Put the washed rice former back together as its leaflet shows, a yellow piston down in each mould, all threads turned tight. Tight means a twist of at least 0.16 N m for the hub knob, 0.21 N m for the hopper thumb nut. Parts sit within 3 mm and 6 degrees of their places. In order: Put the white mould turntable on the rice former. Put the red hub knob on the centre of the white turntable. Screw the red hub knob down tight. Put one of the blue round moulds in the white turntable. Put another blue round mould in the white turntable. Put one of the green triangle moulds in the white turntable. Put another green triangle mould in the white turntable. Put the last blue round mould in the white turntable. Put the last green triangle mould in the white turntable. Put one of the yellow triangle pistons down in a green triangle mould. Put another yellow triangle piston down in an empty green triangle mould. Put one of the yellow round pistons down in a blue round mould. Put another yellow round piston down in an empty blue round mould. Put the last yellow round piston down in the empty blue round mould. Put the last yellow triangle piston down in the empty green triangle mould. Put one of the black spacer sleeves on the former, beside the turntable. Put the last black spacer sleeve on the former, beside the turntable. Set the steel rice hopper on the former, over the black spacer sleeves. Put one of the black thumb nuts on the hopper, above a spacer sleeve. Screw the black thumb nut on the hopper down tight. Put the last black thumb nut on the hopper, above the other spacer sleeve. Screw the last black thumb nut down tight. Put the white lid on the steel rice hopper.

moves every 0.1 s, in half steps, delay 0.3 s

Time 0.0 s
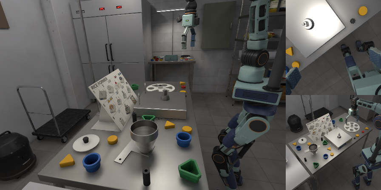C523 R569524495500600500560500580138e656455484

hold
R499500504
R496500509500500500490
R490510525
R482526546500500500482
R477542562
R473554571500498500489
R472560575
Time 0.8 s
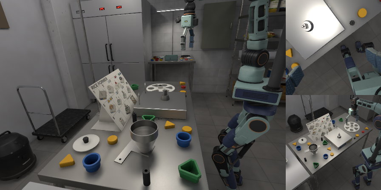C523 R567526501500600500560500580120e653455484

R471562577500498500485
R472560575
R471562577501500503486
R472564575
R474562577502498501490
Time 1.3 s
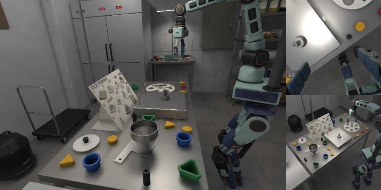C523 R559542521501600499558500581099e638459487

R472562575
R471564573502498501496
R473566571
R474566569502500501497
R475568571
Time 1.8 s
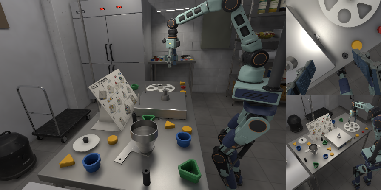C523 R551560542501600499557500582080e622468495

R474568569501498503500
R474568569
R473570571502500501494
R473568571502500501500
R474568569502498501497e463572547
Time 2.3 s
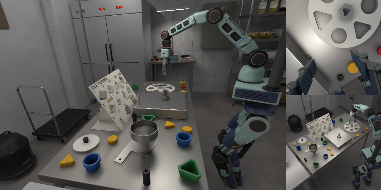C523 R544579561501600499556500583077e608482507

R475566568
R474564565
R478552553501500503500
R487536537
R492516519
